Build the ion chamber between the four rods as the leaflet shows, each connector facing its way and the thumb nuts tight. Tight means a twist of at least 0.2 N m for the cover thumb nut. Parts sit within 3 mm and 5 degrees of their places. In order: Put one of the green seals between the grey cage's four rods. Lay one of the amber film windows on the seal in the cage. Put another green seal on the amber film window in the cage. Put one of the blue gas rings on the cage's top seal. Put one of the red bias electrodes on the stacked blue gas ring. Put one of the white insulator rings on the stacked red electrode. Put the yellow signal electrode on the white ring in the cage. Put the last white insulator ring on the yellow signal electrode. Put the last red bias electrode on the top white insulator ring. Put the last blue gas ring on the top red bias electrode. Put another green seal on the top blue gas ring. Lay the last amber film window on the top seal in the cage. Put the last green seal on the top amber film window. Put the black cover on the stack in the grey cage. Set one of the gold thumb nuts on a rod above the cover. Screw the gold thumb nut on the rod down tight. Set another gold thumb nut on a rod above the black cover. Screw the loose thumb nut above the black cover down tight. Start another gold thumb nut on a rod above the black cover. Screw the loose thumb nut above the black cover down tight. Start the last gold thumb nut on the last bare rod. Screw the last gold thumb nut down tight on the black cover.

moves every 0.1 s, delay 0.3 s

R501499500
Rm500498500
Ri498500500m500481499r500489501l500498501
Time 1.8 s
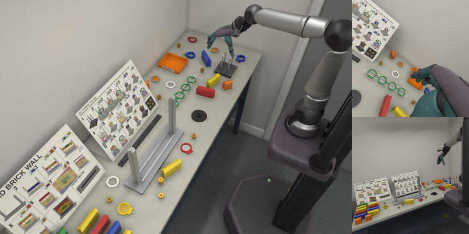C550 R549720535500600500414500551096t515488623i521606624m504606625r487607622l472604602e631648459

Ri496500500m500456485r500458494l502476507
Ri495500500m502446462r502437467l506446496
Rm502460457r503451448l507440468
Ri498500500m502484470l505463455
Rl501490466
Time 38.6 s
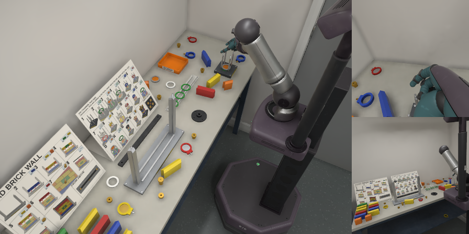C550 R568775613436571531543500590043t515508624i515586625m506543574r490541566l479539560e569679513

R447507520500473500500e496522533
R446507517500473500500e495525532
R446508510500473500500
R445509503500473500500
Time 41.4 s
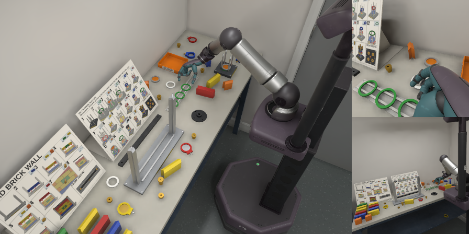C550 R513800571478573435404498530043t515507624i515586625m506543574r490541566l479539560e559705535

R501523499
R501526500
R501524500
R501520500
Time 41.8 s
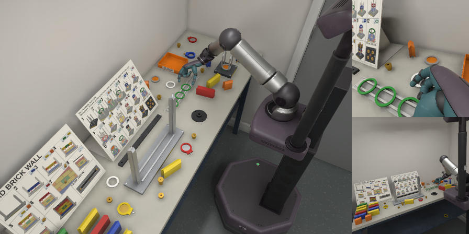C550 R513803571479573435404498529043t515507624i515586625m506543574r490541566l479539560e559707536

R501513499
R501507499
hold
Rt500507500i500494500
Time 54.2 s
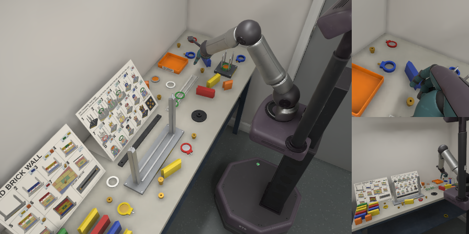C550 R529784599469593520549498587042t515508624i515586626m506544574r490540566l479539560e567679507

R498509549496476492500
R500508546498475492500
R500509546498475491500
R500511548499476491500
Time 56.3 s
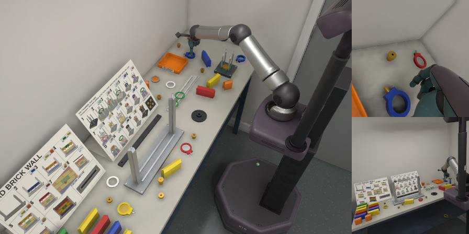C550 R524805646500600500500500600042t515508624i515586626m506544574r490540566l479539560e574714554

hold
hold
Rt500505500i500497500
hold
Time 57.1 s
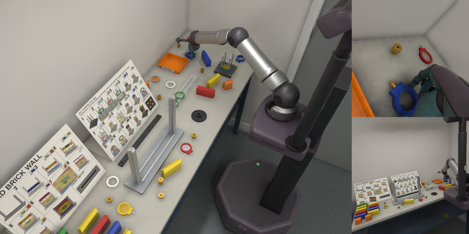C550 R524812646500600500500500600038t515511624i515583626m506544574r490540566l479539560e572718555

Rl500500499
Rt501514498i501486498m500500498r500500498l500500498
Rt502525495i503476495m500500497r500500497l501500497
Rt502528494i503473494m500500497r500500497
Rt502531493i503471493m500500497r500500497l501501497
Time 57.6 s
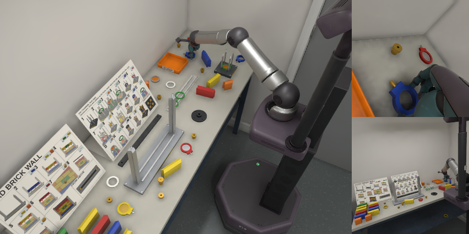C550 R524812646500600500500500600033t515514624i515580626m506544574r490540566l478539560e572718555

Rm500500497r500500497
Rm500500497r500500497l500500498
Rt503530492m500500497r500500497l500500498
hold
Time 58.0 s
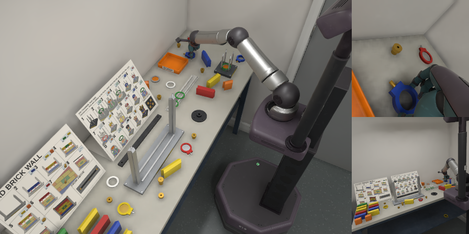C550 R524812646500600500500500600031t515516624i515579625m506544570r490540562l479540556e572718555

Rm500500497r500501497l500501498
hold
R500497499m500500497l500501498
R500487499e505494501
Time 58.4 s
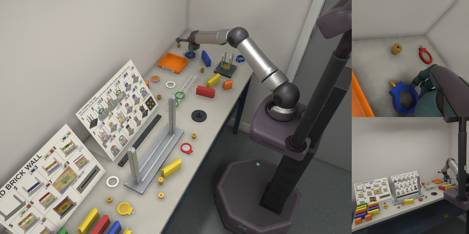C550 R524812646500600500500500600031t515516624i515579625m507544567r490540559l479540554e572718555

R500474498500498500500m500501498r500501499l500501499
R499458494500492500500
R497448487500486500500
R491446473500480500500r499501499
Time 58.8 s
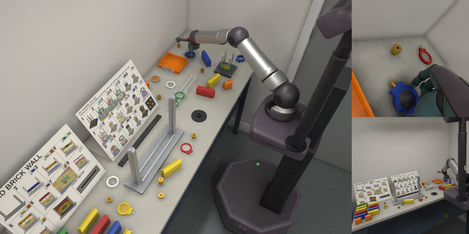C550 R523811646500600500500500600031t515516624i515579625m507544563r490541557l478541551e572717555

R486450459500476500500
R481461447500474500500
R478473438500474500500
R476484433500474500500
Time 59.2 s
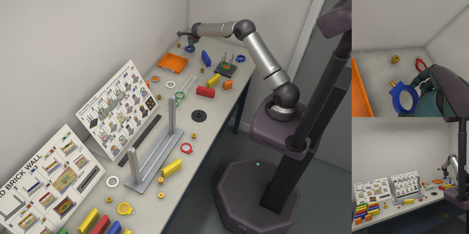C550 R522796642500600501486499599031t515516624i515579625m507545562r490542556l478542551e578707553

R476492430499474500500e514472483
R479496429499473500500e515476486
R484498428499473500500e517478487
R490499426500474500500e518478487
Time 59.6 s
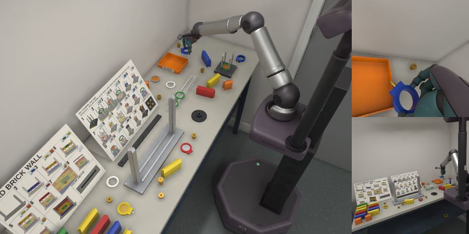C550 R515788624500600501459499591031t515516624i515579625m507545562r490542556l478542551e583693546

R496499425500474500500e520479488
R503499426500474500500e524480489
R510499427499473500500e528481491
R517499428499474500500e532483494
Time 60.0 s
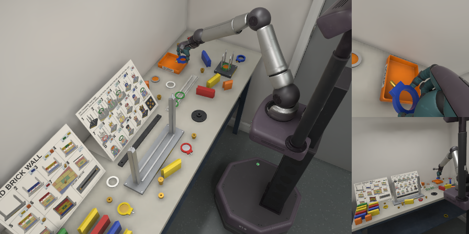C550 R509788601500600501435499576031t515516624i515579625m507545562r490542556l478542551e587685541

R523500429499474500500
R528502430499474500500
R531505432499473500500
R532511435500473500500
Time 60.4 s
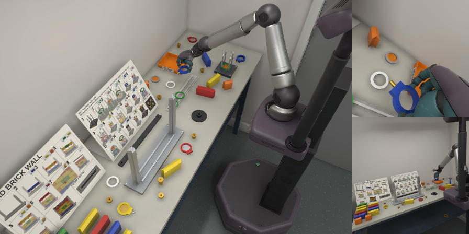C550 R511787579500600501416500555031t515516624i515579625m507545562r490542556l478542551e595678537

R531519438500474500500
R527529447499475500500
R522537457499477500500
R515539472499481500500
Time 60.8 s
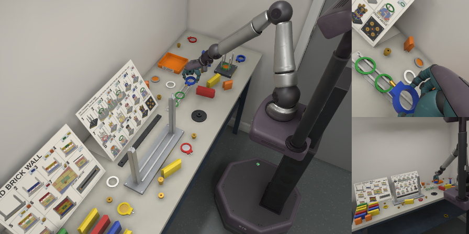C550 R520789558500600501404500529031t515516624i515579625m507545562r490542556l478542551e606675537

R509535483499485500500
R505524491
R503513496500495500500
hold
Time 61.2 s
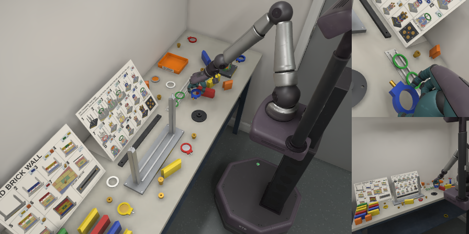C550 R526800545500600501400500506031t515516624i515579625m507545562r490542556l478542551e609678542

R501501498500499500500
R501500499
hold
hold
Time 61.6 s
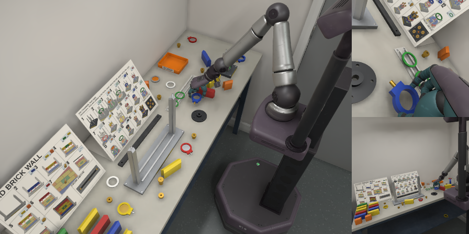C550 R527805544500600501400500500031t515516624i515579625m507545562r490542556l478542551e608683547

R501508500
R502516500
R502521500
R501520500t501523496i502478496
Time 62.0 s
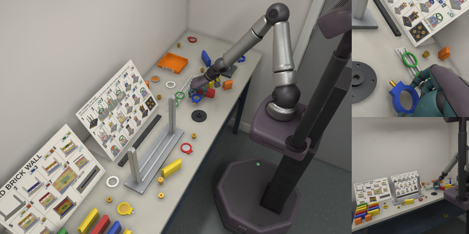C550 R527805544500600500400500499031t515516624i515579625m507545562r490542556l478542551e608683547

R501514500t500508499i501492499
Rt500499500i500501500
Rt500497500i500503500
Rt500495500i500505500
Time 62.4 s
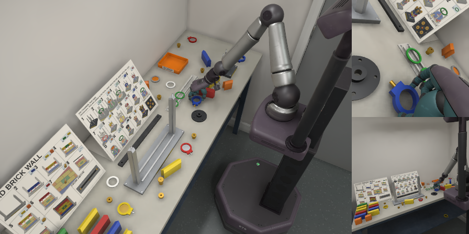C550 R527811544500600500400500499032t515516624i514579625m507545562r490542556l478542551e602684547

Rt500491500i500508500m500499505r500500503l501498503
Rt500494500i500505500m500498507r500499503l500499503
Ri500501500m500499508r500498507l501498505
Rt501500500i500498500m500500506r500499504l500499503
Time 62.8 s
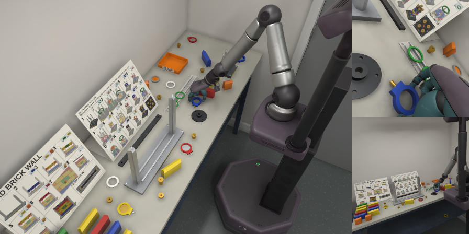C550 R527812544500600500400500499038t515511624i515584625m507545563r490542556l478542551e600685547

Rm500500504
Rt500501500m500500503r500500502l500500502
hold
Rr500500502
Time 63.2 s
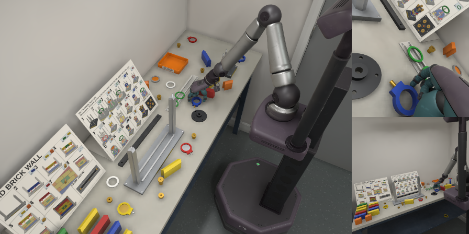C550 R527812544500600500400500500044t515507624i515586625m507544572r490541562l478540556e600685547

Rr500500502l501500501
Rl501500501
R501498500
R501488499500499501500r500500501l500500501
R502479498499498500500
R506477496498492500500
R511479495497486499500
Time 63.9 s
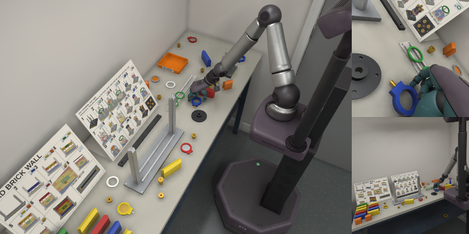C550 R527812544500600500400500499043t515507624i515586625m506543574r490541565l479539559e600685547

R516483495497480500500
R519484494498477501500
R521487491499475502500
R522490489501474502500
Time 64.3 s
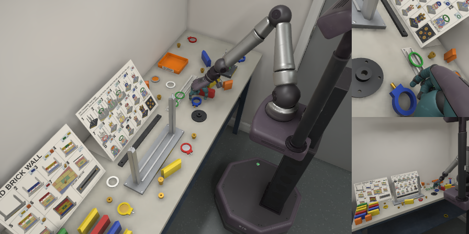C550 R529807542501600498400501490043t515507624i515586625m506543574r490541566l478539560e614689554

R523493487502474501500
R524495486503474502500
R525496485503474502500
R525496485504474503500
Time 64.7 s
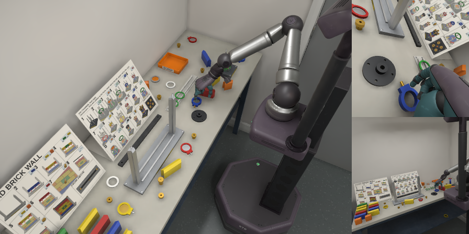C550 R535803540500600498406500465043t515507624i515586625m506543574r490541566l478539560e635709565

R525497486504474503500
R525497486504474503500
R525498486503474503500
R525498486503473503500
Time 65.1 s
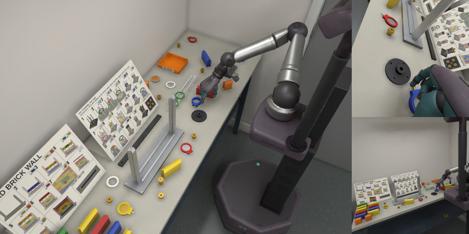C550 R543802536498600502420500440043t515507624i515586625m506543574r490541566l478539560e645718567

R524498486502473502500e512522501
R524498486501473501500
R524497487499474499500
R523497488499474497500
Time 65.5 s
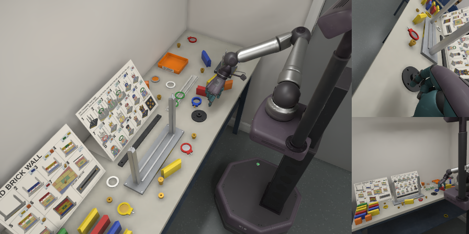C550 R550801531494600505440500420043t515507624i515586625m506543574r490541566l478539560e650725567

R515495492498474495500
R505494496498474493500
R493494502498475491500
R485495506499476490500
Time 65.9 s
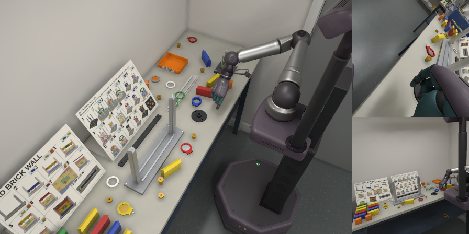C550 R557800528493600503464500407043t515507624i515586625m506543574r490541566l478539560e652730567

R480496508499477488500e437502513
R478497509500477487500
R477498509501478486500
R477499509502478485500
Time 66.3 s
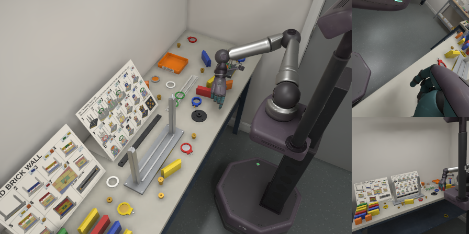C550 R556799528502600500490500400043t515507624i515586625m506543574r490541566l478539560e641731571

R478498508503479485500
R479499507504479484500
R479499507505479484500
R479499507506479484500
